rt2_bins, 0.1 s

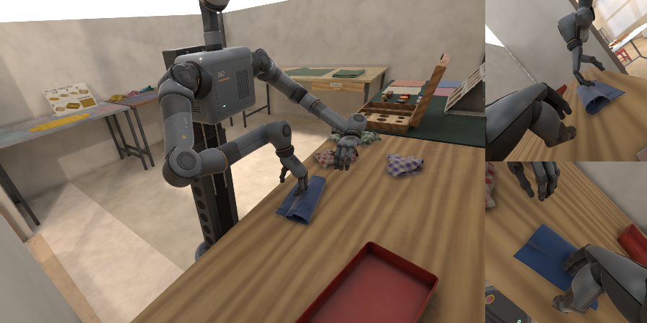R 376 -32 850, -34 -2 -94, 94 7 -34, 52, tips 17 12 123, 27 81 125, 6 81 125, -16 81 121. L 493 158 863, 5 -50 -86, -9 86 -50, 23, tips 17 -27 123, 25 -66 125, 6 -66 124, -14 -66 121. Base. Camera 749 -716 1379, -58 66 -47, 78 61 -11

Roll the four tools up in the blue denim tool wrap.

0 130 128 132 128 125 129 46 128 123 128 128 132 128 128 133 128 128 132 128 128 128 128 128 128 128 194 128 128 128 128 128 128 128 128 128 128 128 128 128 128 128
